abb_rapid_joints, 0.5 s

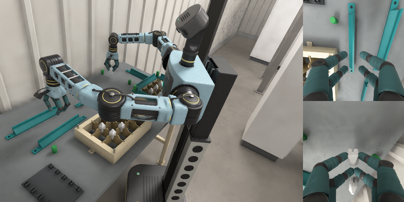R joints 106 84 -116 88 92 -80 11, 430 -522 74, 0 0 -100, 99 -14 0, 18, tips 19 -18 130, 19 16 131, -19 7 127, -19 -5 127. L joints 88 10 -78 50 -99 97 9, 600 85 151, 0 0 -100, 86 -50 0, 25, tips 19 20 131, 19 -20 131, -19 -20 131, -19 19 131. Torso joints 704. Base. Camera 302 798 760, -13 -81 -57, -98 4 17
T_ROB_R: MoveAbsJ [106.3,84.1,-115.9,87.6,91.7,-80.1,11.0], vmax, fine, tool0;
T_ROB_R: g_MoveTo 17.6;
T_ROB_R: Set_thumb [18.7,-17.5,130.3];
T_ROB_R: Set_index [18.6,16.3,130.6];
T_ROB_R: Set_middle [-18.6,7.1,127.4];
T_ROB_R: Set_ring [-18.6,-5.3,126.8];
T_ROB_L: MoveAbsJ [87.9,9.9,-78.2,49.9,-99.2,97.2,9.1], vmax, fine, tool0;
T_ROB_L: g_MoveTo 24.6;
T_ROB_L: Set_thumb [18.6,20.5,130.9];
T_ROB_L: Set_index [18.6,-20.4,131.0];
T_ROB_L: Set_middle [-18.6,-19.9,131.1];
T_ROB_L: Set_ring [-18.6,19.5,131.3];
Set_torso [704.2];
Set_base [0.0,0.0,0.0];

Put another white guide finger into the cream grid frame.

T_ROB_R: MoveAbsJ [109.8,85.1,-108.7,106.1,91.6,-90.4,33.6], vmax, fine, tool0;
T_ROB_R: g_MoveTo 3.1;
T_ROB_R: Set_thumb [18.7,-11.4,128.5];
T_ROB_R: Set_index [18.6,6.4,127.2];
T_ROB_R: Set_middle [-18.6,9.0,127.8];
T_ROB_R: Set_ring [-18.6,-6.8,127.4];
T_ROB_L: MoveAbsJ [87.9,9.8,-78.2,49.7,-99.2,97.1,9.0], vmax, fine, tool0;
T_ROB_L: Set_index [18.6,-20.9,131.4];
T_ROB_L: Set_middle [-18.6,-20.2,131.2];
T_ROB_L: Set_ring [-18.6,19.3,131.5];
Set_base [0.0,-0.1,0.0];
